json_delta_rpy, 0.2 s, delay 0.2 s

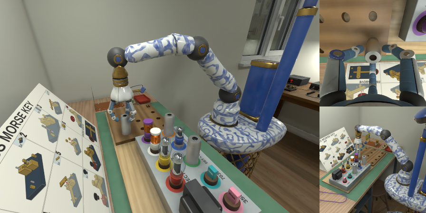R 627 -37 110, -1 -1 -100, 49 87 -1, 50, tips 0 -33 147, 29 17 146, -29 16 147. Base. Camera 704 531 434, -36 -83 -44, -92 39 1

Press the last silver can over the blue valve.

{"arm": {"grip": 0.25, "thumb": {"thumb_x": 0.0, "thumb_y": 3.1, "thumb_z": 0.0}, "index": {"index_x": -1.4, "index_y": -0.7, "index_z": 0.0}, "middle": {"middle_x": 3.2, "middle_y": -1.5, "middle_z": 0.0}}}
